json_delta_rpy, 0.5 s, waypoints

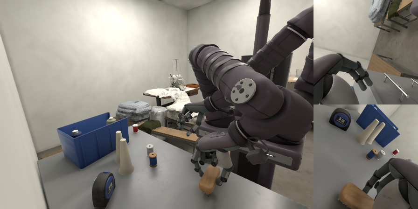R 552 52 35, -6 -8 -99, 17 -98 7, 17, tips 15 18 139, 15 63 140, 7 37 65, -9 37 57, -23 35 52. L 389 -151 59, 46 -31 -83, 32 93 -18, 41, tips 15 -14 139, 24 -70 141, 6 -70 141, -9 -32 70, -22 -32 62. Camera 886 210 346, -66 -71 -26, -72 69 -5

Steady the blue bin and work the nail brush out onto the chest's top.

{"right": {"position": {"x": -0.7, "y": -0.7, "z": -6.6}, "rotation": {"roll": 0.2, "pitch": 0.0, "yaw": 0.0}, "grip": 0.02, "thumb": {"thumb_x": 1.3, "thumb_y": 23.4, "thumb_z": -5.8}, "index": {"index_x": 2.9, "index_y": -22.7, "index_z": -8.3}, "middle": {"middle_x": 0.0, "middle_y": 0.0, "middle_z": -0.1}, "ring": {"ring_x": 0.0, "ring_y": -0.6, "ring_z": 0.0}, "little": {"little_x": 0.0, "little_y": -0.1, "little_z": 0.5}}, "left": {"position": {"x": 0.6, "y": -1.3, "z": -0.9}, "thumb": {"thumb_x": 0.1, "thumb_y": -0.1, "thumb_z": -0.2}, "index": {"index_x": 0.0, "index_y": -0.1, "index_z": 0.0}, "middle": {"middle_x": -0.1, "middle_y": 0.5, "middle_z": 0.2}, "ring": {"ring_x": 0.0, "ring_y": -0.2, "ring_z": -0.3}, "little": {"little_x": -0.1, "little_y": -0.7, "little_z": -0.7}}}
